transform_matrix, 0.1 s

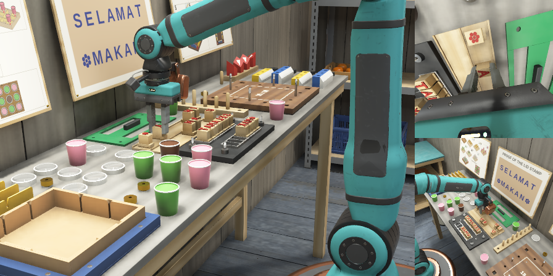R 599 -45 36, 0 0 -100, 100 -6 0, 27. Camera -34 1165 455, 36 -88 -31, -93 -38 -1
matrix: 0.062 0.998 0.002 0.599 0.998 -0.062 -0.002 -0.045 -0.002 0.002 -1.000 0.036; gripper: 0.027

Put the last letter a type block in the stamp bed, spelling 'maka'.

matrix: 0.062 0.998 0.003 0.599 0.998 -0.062 -0.003 -0.044 -0.002 0.003 -1.000 0.063; gripper: 0.018
